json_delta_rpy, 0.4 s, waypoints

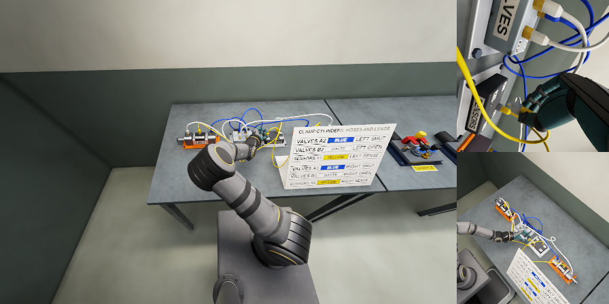R 543 -73 954, 30 -87 -39, 95 28 9, 7, tips 14 27 104, 19 46 106, 5 48 105. Base. Camera 13 155 1545, 59 -3 -81, -6 -100 0

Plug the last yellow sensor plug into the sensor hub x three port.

{"arm": {"position": {"x": 28.4, "y": -40.1, "z": -21.4}, "rotation": {"roll": -5.1, "pitch": -1.8, "yaw": -2.0}, "grip": 0.00, "thumb": {"thumb_x": 2.5, "thumb_y": 22.7, "thumb_z": -9.0}, "index": {"index_x": -2.1, "index_y": -12.3, "index_z": -5.0}, "middle": {"middle_x": -1.0, "middle_y": -9.2, "middle_z": -5.2}}, "base": {"forward": -0.1, "left": 0.0, "turn_left": 0.0}}
